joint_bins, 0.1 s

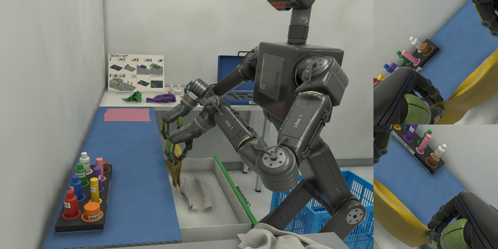R joints 36 36 -54 127 22 -89 53, 426 -104 887, 4 1 -100, 98 19 4, 0, tips 15 39 123, 20 54 125, 4 54 125, -13 50 122, -27 51 109. L joints 44 35 -64 125 20 -87 60, 425 73 884, 6 -1 -100, -97 22 -6, 1, tips 16 -41 122, 20 -56 124, 4 -57 125, -13 -54 121, -28 -55 109. Torso joints 431. Base. Camera 576 995 1321, -18 -93 -32, -98 17 5

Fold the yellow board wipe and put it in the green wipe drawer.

125 129 127 126 126 132 128 0 128 128 128 128 128 128 128 128 128 128 128 128 128 128 128 125 128 127 125 125 131 128 0 128 128 128 128 128 128 128 128 128 128 128 128 128 128 128 128 128 128 128
